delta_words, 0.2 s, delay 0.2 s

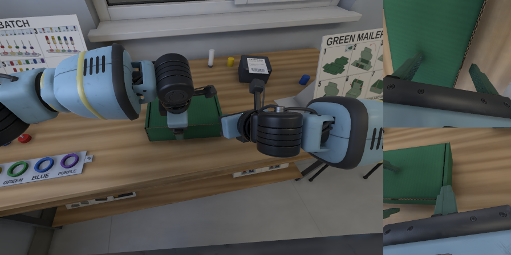R 105 359 319, -23 64 74, 96 1 29, 0. L -39 378 323, -3 95 32, 7 33 -94, 95. Base. Camera 1206, 0 79 62, 100 0 0

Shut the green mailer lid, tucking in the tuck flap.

R right 27 up 29 away 4 tipnear 1 cw 1 L left 16 up 61 away 15 tipnear 3 tipright 4 close 40 B500500500
